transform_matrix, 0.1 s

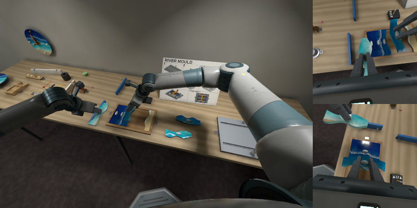R 631 76 114, 20 50 -84, 93 -37 0, 28. L 607 246 148, 45 -18 -88, -37 -93 0, 12. Base. Camera 133 -11 700, 64 -11 -76, -16 -99 0
right matrix: 0.309 0.929 0.202 0.631 0.785 -0.369 0.497 0.076 0.536 0.005 -0.844 0.114; gripper: 0.028
left matrix: 0.814 -0.369 0.449 0.607 -0.323 -0.929 -0.178 0.246 0.483 0.000 -0.876 0.148; gripper: 0.012
base: 0.000 0.000 0.000

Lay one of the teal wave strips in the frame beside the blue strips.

right matrix: 0.316 0.926 0.208 0.630 0.778 -0.378 0.502 0.071 0.543 0.003 -0.839 0.072; gripper: 0.000
left matrix: 0.813 -0.369 0.450 0.607 -0.324 -0.929 -0.178 0.246 0.484 -0.001 -0.875 0.148; gripper: 0.000
